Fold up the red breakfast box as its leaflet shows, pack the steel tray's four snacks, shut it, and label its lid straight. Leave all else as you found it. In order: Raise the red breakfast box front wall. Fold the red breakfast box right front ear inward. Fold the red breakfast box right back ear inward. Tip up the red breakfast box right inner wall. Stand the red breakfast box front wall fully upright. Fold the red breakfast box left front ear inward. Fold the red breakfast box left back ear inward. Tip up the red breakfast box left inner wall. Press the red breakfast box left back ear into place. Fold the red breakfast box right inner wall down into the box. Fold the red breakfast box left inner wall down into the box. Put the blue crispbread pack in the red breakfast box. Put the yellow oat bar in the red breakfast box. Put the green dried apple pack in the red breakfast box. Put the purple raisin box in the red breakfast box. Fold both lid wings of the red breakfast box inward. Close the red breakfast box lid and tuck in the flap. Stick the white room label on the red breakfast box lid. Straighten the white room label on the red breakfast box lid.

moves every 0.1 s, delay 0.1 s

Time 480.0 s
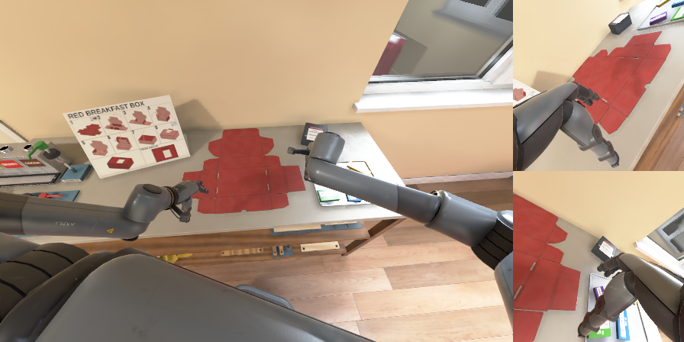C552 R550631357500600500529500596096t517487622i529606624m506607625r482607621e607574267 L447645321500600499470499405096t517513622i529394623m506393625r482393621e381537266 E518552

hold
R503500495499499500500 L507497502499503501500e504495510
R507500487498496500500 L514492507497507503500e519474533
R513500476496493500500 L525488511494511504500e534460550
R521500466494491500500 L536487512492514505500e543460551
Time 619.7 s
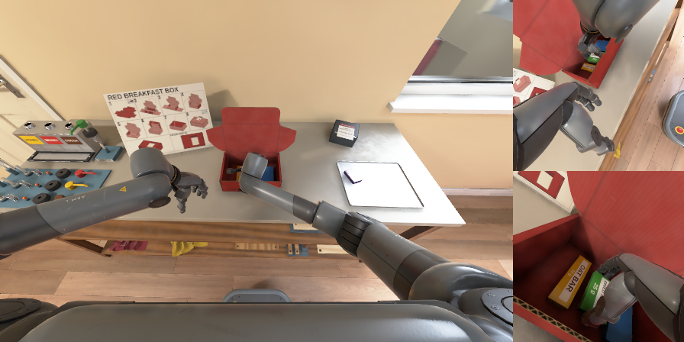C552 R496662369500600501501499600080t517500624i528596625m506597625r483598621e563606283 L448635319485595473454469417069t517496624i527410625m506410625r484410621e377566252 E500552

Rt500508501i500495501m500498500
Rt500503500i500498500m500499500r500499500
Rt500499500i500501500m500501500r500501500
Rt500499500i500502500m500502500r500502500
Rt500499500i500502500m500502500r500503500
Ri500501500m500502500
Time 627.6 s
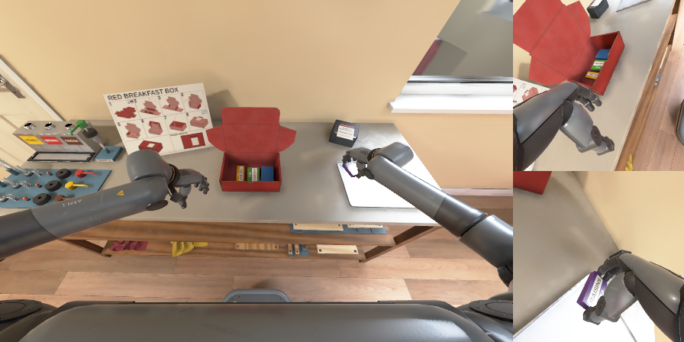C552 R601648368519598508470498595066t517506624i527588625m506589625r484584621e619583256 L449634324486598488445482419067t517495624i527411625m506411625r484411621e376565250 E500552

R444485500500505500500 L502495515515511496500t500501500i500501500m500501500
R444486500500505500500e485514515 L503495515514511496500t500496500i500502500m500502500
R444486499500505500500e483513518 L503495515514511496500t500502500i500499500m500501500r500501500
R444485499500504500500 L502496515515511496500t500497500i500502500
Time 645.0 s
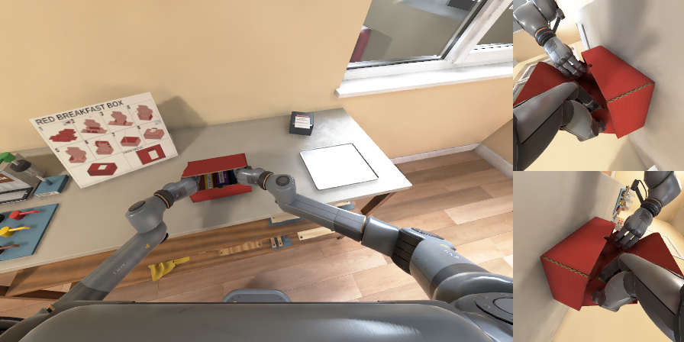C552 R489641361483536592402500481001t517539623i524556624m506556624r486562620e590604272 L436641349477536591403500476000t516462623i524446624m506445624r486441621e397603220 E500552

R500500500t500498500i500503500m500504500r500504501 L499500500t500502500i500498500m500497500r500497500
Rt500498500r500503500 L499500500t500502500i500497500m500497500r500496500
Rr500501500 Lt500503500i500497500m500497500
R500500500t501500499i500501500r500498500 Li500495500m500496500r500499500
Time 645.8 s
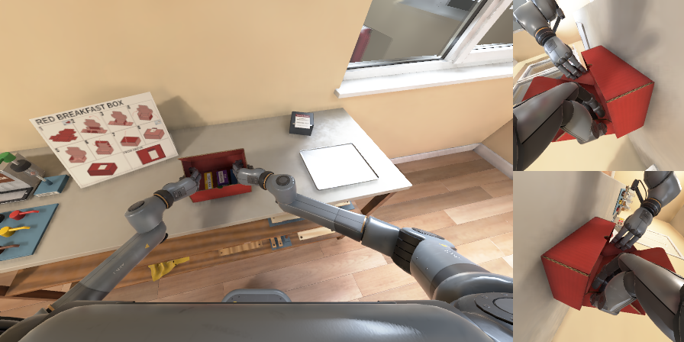C552 R489641361483536592402500481009t517534623i525559624m506560624r486563621e591604272 L436642349477536591403500475012t517467623i525439624m506438624r486437621e397603219 E500552

R501500499t501495501i500505501m500504501
Rt500495501m500503501 Lt500502500i500498500m500498500
Rt499498501i500502501 L500500499
hold
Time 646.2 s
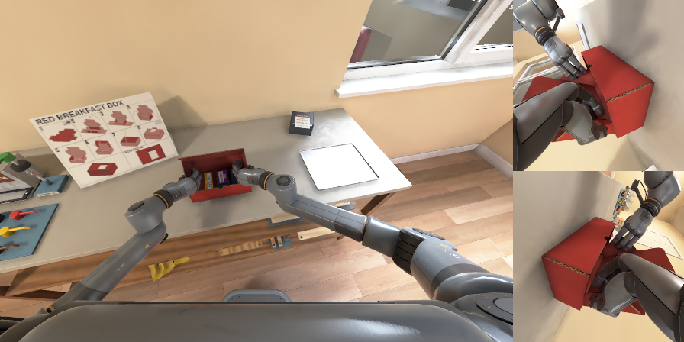C552 R489641361483536592402500481019t517529623i525564625m506564624r486566621e591604272 L436642349477536591403500475020t517471624i525436625m506435625r486435621e397603219 E500552

R500499499t500499500i500502500m500502500r500501500 L500499498t500501500i500498500m500499500r500498500
R502496491t500499500 L501496491
R505492482t500498500i500502500m500503500r500502500 L503493482t500502500i500498500m500498500
R508489474t500498500i500502500r500502500 L504490474t500503500i500498500m500498500r500498500
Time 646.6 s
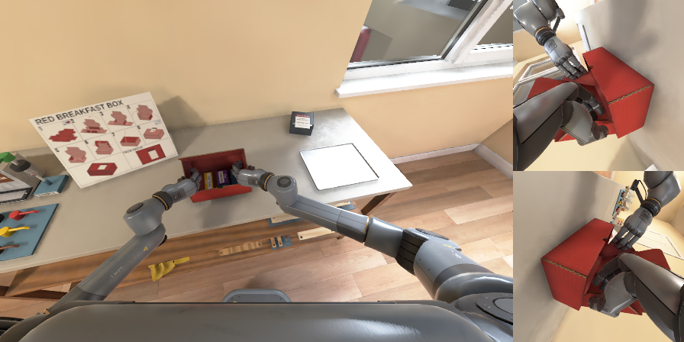C552 R490640358483536591402500481022t517528623i525566625m506566624r486566621e592603271 L436641346477536591403500475021t517472624i525434625m506434625r486433621e397603217 E500552

R511486472501501499500t500498500m500502500r500502500 L502487471500499500500
R517484481502504496500t500498500 L492486477498496501500t500503500i500497500m500497500r500497500
R523481493503507492500i500501500m500501500r500501500 L480485487496492501500i500498500m500498500
R527474501505509488500 L469484498495488501500t500504500i500496500m500496500r500496500
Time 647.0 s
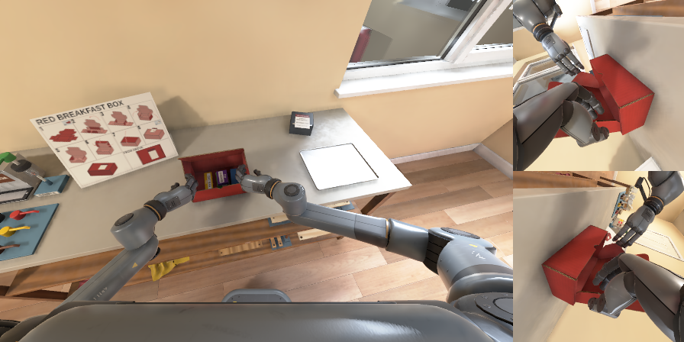C552 R495634350486535592401503484026t517526623i525568625m506568625r486568621e601597270 L436636336475537589404499473026t516475624i525432625m506432625r486432621e395598208 E500552

R526468504505509485500t500499500i500501500r500501500 L463484507494486501500t500502500i500498500m500499500r500498500
R517463503505505485500 L466488522493487501500t500506500i501495500m500495500r500495500
R507459503504501485500t500499500i500501500m500501500 L471491537492489500500t500502500i500499500m500499500r500499500
R500458503503498484500 L474495547490490500500t500507500i501494500m500493500r499494500
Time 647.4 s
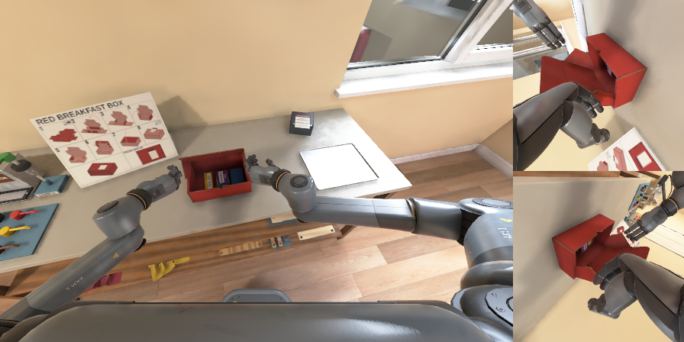C552 R506619351503528596403526496027t517525623i526569625m506569625r485569621e609580278 L420630341457545578411494455035t516479624i526427625m506428625r485427621e386588212 E500552

R497458504503495483500t500499500r500501500 L476496552488492500500t500501500i500499500m500498500r500499500
R497462503503493484500 L481497551487494500500t500506500i501493500m500493500r499494500
R497466502503492485500t500499500i500501500e498456514 L488498549485497498500t500501500i500499500m500499500r500499500
R496472500502490485500e495459512 L501502543484500495500t500506500i501494500m500494500r499494500
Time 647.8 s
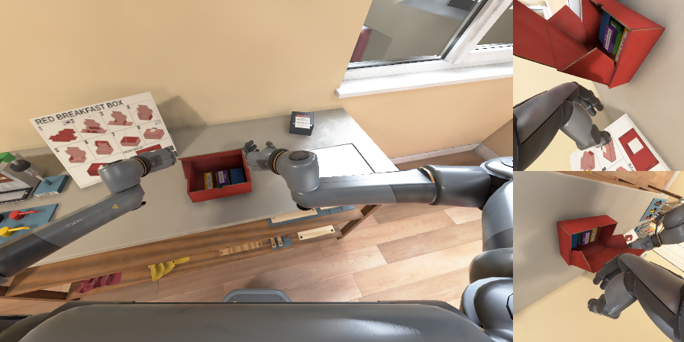C552 R505602351502523597413548490029t517524623i526569625m506570625r485570621e609562287 L410629362449558564416485447044t516483624i526423625m506422625r485423621e378575239 E500552

R492477500501489485500t500499500m500501500 L512504538483502493500t500501500i500499500m500500499r500499500
R488484499500488486500 L520506532483504492500t501506500i501494500m500494500r499494500e514490548
R485489498499487487500t500499500m500501500r500501500 L524506528484505490500t501501500i500499500m500499500r500499499
R482493498498487487500 L527506522484506489500t500507500i501494500m500494500r499494500
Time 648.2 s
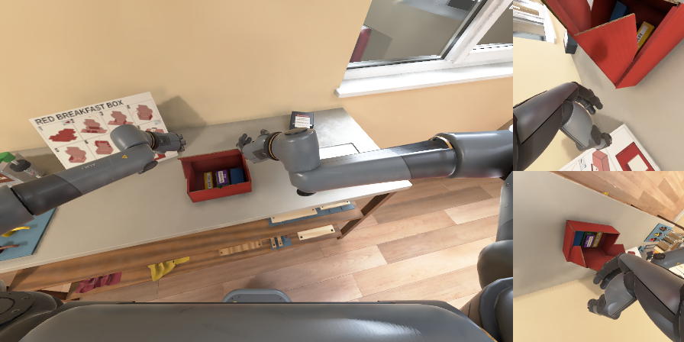C552 R501593351489522597429566477030t517523623i526570625m506570625r485570621e606546291 L415632377458576548413481454052t517487624i527419625m506418625r484419621e381567263 E500552

R481496498497486487500t500499500i500501500m500501500 L528504517485507489500t500502500i500499500m500499500r500499500
R480498497497486488500 L529504511485508490500t500507500i501494500m500494500r499493500
R480499497497486489500t500499500r500501500 L529504507486508490500t500502500i500498500m500498500r500498500
R480499497496485489500 L529502506486508489500t500507500i501493500m500493500r499493500
